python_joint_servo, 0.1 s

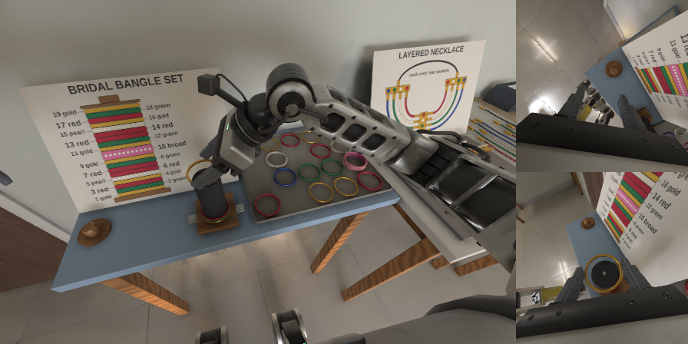R joints 59 31 -58 119 -106 70 -2, 390 37 178, 14 69 -71, 98 -20 0, 67. L joints 127 78 -112 115 -77 100 -98, 357 354 227, 0 0 -100, 70 -71 0, 60. Torso joints 382. Base. Head -11 48. Camera 117 -16 453, 65 -13 -75, -20 -98 0
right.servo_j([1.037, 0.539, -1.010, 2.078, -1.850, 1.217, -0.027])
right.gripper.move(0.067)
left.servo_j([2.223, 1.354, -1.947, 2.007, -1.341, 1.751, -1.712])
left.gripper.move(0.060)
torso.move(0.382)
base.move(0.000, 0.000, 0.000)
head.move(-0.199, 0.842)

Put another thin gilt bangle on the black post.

right.servo_j([1.018, 0.544, -1.019, 2.077, -1.864, 1.202, -0.038])
right.gripper.move(0.062)
